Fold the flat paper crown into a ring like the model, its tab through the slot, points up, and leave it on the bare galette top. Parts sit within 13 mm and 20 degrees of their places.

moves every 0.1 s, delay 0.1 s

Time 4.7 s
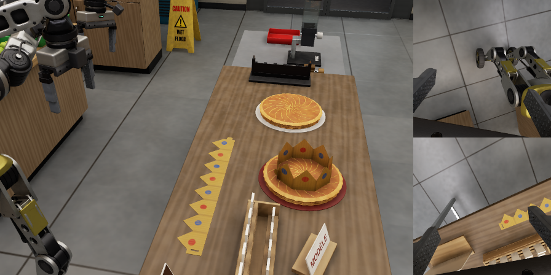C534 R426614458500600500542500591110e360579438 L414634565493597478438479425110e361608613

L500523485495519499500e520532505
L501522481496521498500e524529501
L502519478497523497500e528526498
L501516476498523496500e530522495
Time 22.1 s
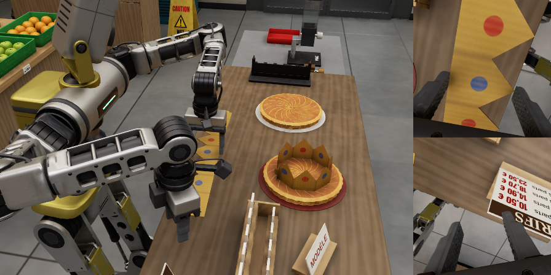C534 R486648393496600509540510409050e419605372 L500678497501600499401501516079e505621569

R504502518511504505500 L514488489500483500500
R504503522514505506500 L514490489500481500500
R504503525516506506500 L514491489500481500500
R504502525517506505500 L514490488500482500500
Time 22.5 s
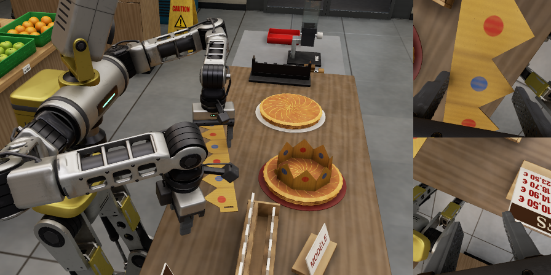C534 R487649401490596525534527410050e423605372 L506672493500600500401500490079e506617565

R505502525517506505500 L513489488500482500500
R505502525517506505500 L513489488500481499500
R505502525517506504500 L514490489500481499500
R505501525517505504500 L514490489500482500500
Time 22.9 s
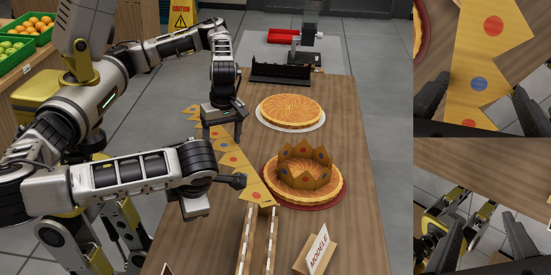C534 R490650413486584553521554419050e427609372 L513666487500600500409500459079e506613558

R506501525517505504500e503507499 L513490488500482500500
R506501524517506503500e503507499 L514490488500481500500e499491487
R506501524517506503500 L514490489500481500500
R506500524517506502500 L513490489500482500500
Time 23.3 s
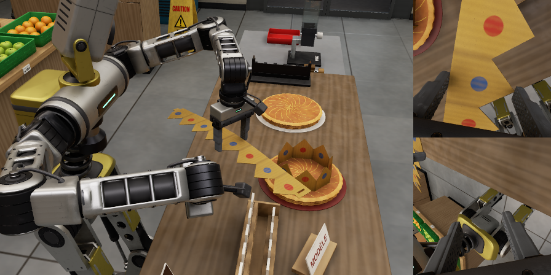C534 R492650424487567573511575434050e428612371 L519662482500600500425500434079e506610552

R507500524517506502500 L513490489500482499500
R507500523517506502500 L514490489500482499500
R506500523518506501500 L514490488499482500500
R506500522518506501500 L513490488499481500500
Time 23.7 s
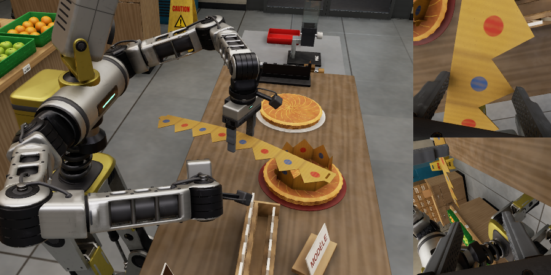C534 R495651434491548587504588452050e429617370 L524658478500600500443501418079e506609547

R507500522517506501500 L513489488500481500500
R507499522517506500500 L514489489500482500500
R507499521517506500500 L514490489500482500500
R506500519516505500500e505512500 L512491490500483499500e495494482
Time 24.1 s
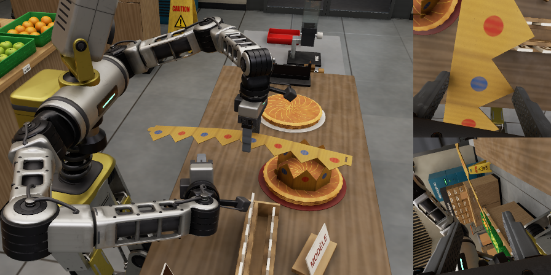C534 R498650444499523597500597477050e430623370 L530653472500600500468500405079e505607539

R505500517514505499500 L510492491500485499500e495494483
R504500512510504499500 L508494493500489500500
R502500508506502500500 L505496496500494500500
R501500504
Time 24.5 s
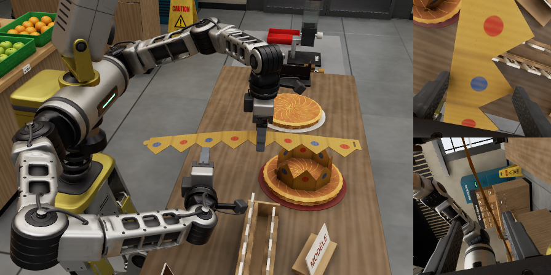C534 R500650451507502600500600498050e432629370 L534649468500600500491500400079e503606532

L501500500500499500500
L500500500
hold
R500500500
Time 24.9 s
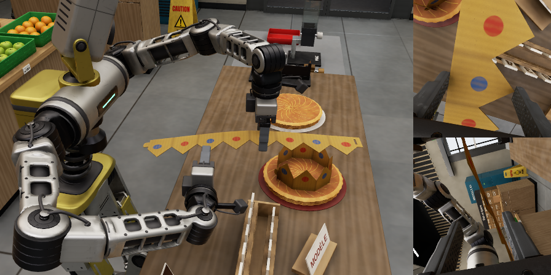C534 R500650452507500600499600500050e433629370 L535649468500600500493500400079e502606531

R501500506500500499500 L500500500
R501500515
R502500527
R502500536
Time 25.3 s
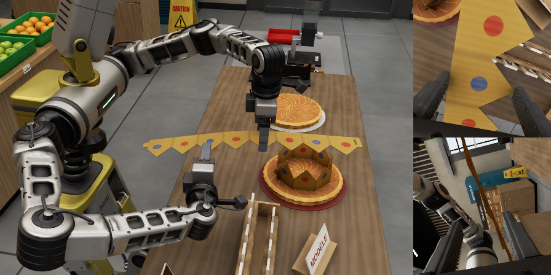C534 R501650458507500600500600500050e436630371 L535649468500600500493500400079e502606531

R503500537
R503500533e519500509
R501500523e512498506
R500500512e506499503
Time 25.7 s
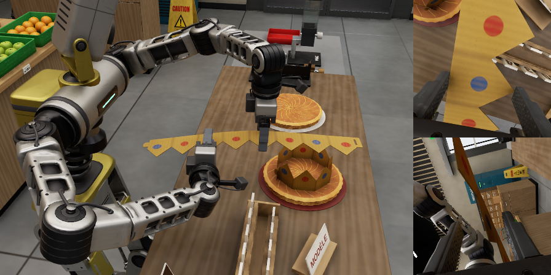C534 R502650472507500600500600500050e444630375 L535649468500600500493500400079e502606531

R500500505
hold
hold
R500500499500500500460
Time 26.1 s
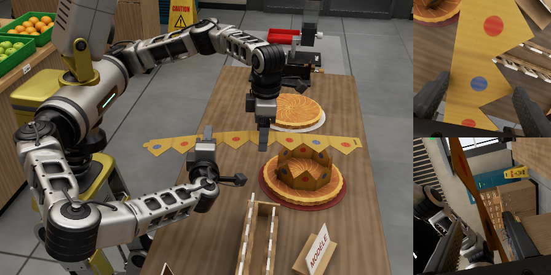C534 R502650474507500600500600500050e444630375 L535649468500600500493500400079e502605531

R500500499500500500460
R500500500500500500464
hold
hold
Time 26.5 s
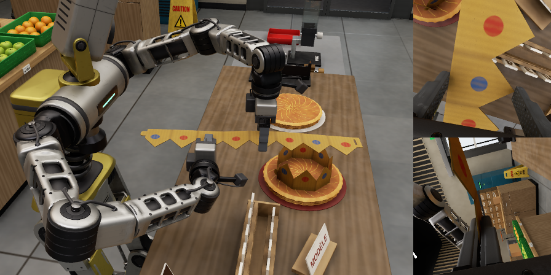C534 R502650474507500600500600500001e444630375 L535649468500600500493500400079e502605531

hold
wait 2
L500500500500500500517
hold
hold
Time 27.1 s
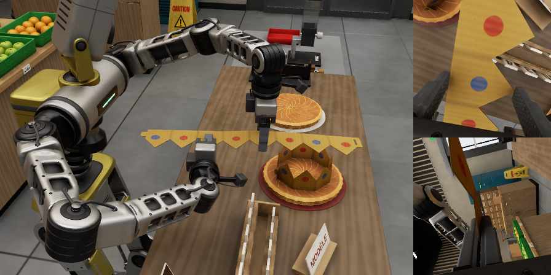C534 R502650474507500600500600500001e444630375 L535649468500600500493500400079e502605531

hold
L500497500
L500492500
R501500499499499500500 L500485500500501500500
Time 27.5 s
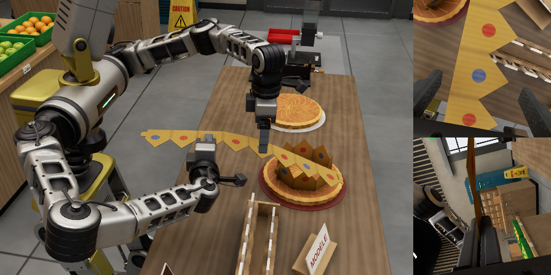C534 R502650474507500600500600500001e444630375 L535649468500600500493500400096e502605531

R501500499498498500500 L500478502500502501500
R502502498495496500500 L501478505500506502464
R503503496491493500500 L502483509500510503500
R504503495488490500500 L503491513501514504500
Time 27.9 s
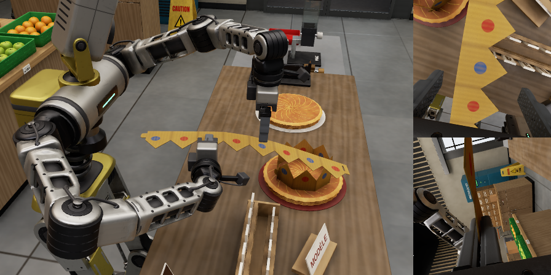C534 R502651473504504600500600496001e445628376 L535640469499600500489500401079e501603530

R505504494486488500500 L505497516502516504500
R505505494486488499500 L505501517502518505500
R505505493486488498500 L504501517502518505500
R505504492485488497500 L504501518502518505500
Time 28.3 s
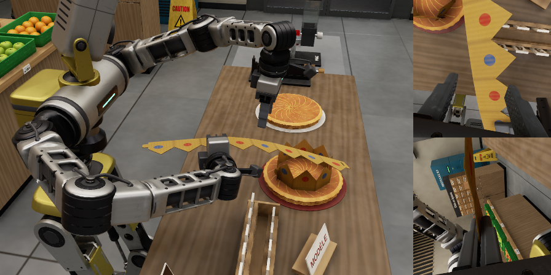C534 R504652470487523596503597477001e452620381 L537638475492600503465500406060e501603530

R505503492485488496500 L505500518503518505500
R505504493486488496500e516483521 L505500518503518505500
R505505492487488496500 L504501517503518504500e499497499
R506504492487488495500 L505501518504518504500e495492500
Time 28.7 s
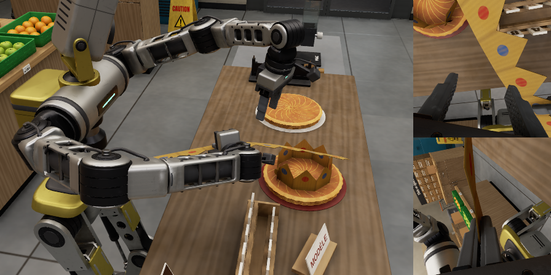C534 R506654467472545585514589458001e459612389 L539638483486599510441500419060e502605531

R506503491487488494500 L505500518504518503500e497491499
R506503491487488493500 L505500518504518503500e497491499
R507504491487488493500 L506500518504518503500e496491500
R507504491487488492500 L506500518505518503500e497494500
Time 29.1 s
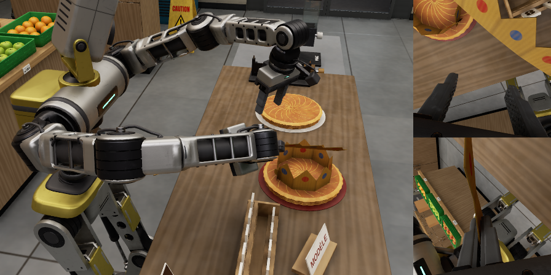C534 R509656463463563568531578445001e464607398 L541639491485597519421500438060e500601531

R507503491488488492500 L506500518505518503500e499496502
R508504491489488491500 L506502518505518502500e500497506
R509508491489488491500 L506504518505518502500e501498509
R509511491489488490500 L507508518505518501500e503499511
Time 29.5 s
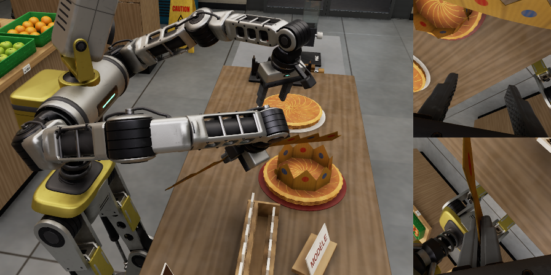C534 R512657459461579548550562440001e468604406 L544639499488595530407500462060e500599532

R509514491490488489500 L507512518505518501500e503499514
R509517491491488489500 L507515518506518501500e502500515
R509518491491488489500 L507516517506518500500
R510519491491488489500 L507516517505518500500
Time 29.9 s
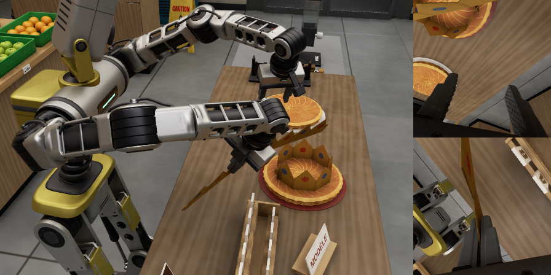C534 R516663455467590528570543443001e469602411 L547644507496591540401500489060e501599538

R510518491492488488500 L508516517505518500500
R510518492493488487500 L508516517505517499500
R511518491493488487500e499503495 L506517515505516499500
R510517492493488488500e499504494 L505516512504513499500
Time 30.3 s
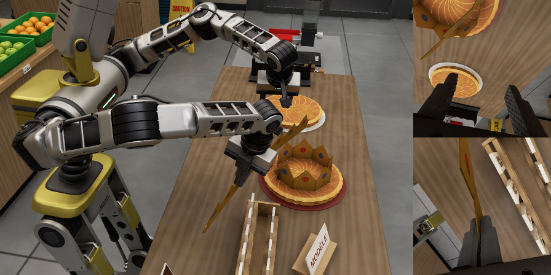C534 R521672451481598511586522453001e469601412 L550651515508588547401500517060e502599546

R510515493495490488500 L504515507502508500500
R508512495497492490500 L502512504501504500500
R505508497498494494500 L501508502
R503504498498497497500 L500504500
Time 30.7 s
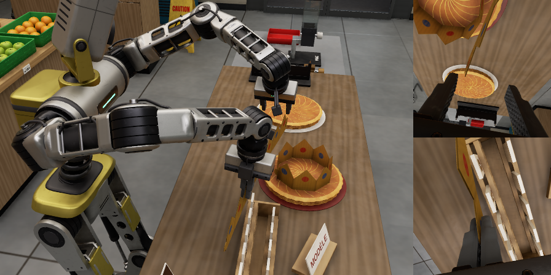C534 R525679448498600501595502468001e469602409 L552658519516586549405500531060e502601550

hold
R500500500500500499500
hold
hold
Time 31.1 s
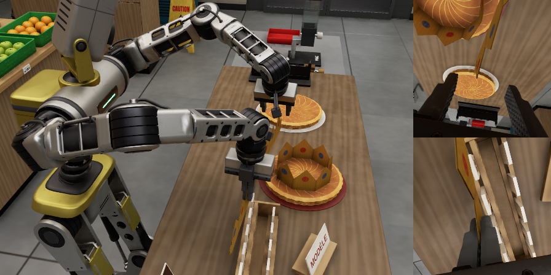C534 R526679447501600500595499469001e469601409 L552659519516586549405500531060e503601550

L500505503
L501512508e500501505
L502522514
L502529518
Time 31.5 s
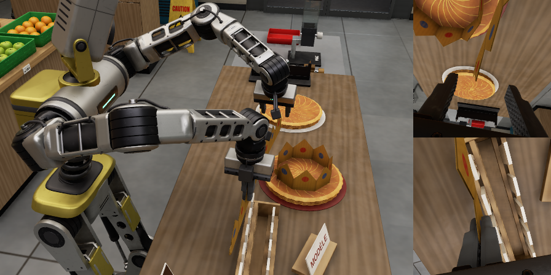C534 R526679447500600500595500469001e469602409 L552662521516586549405500531060e503602553

L502531519
L502528517
L502519511
L501510506
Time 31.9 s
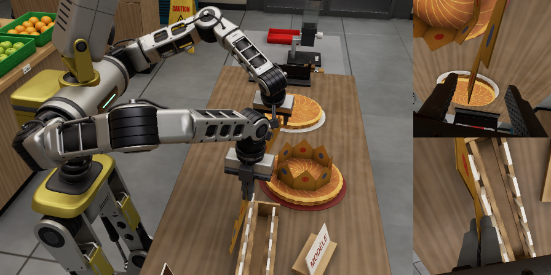C534 R526679448500600500595500469001e469602409 L553674528516586549405500531060e504607558

L500504502
hold
hold
L500500500500500500460
L500500500500500500460
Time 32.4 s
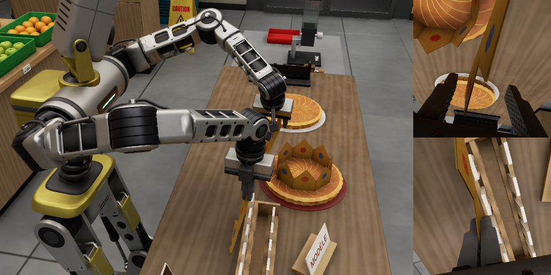C534 R526679447500600500595500469001e469602409 L553677530516586549405500531060e504608559

L500500500500500500460
L500500500500500500470
hold
hold
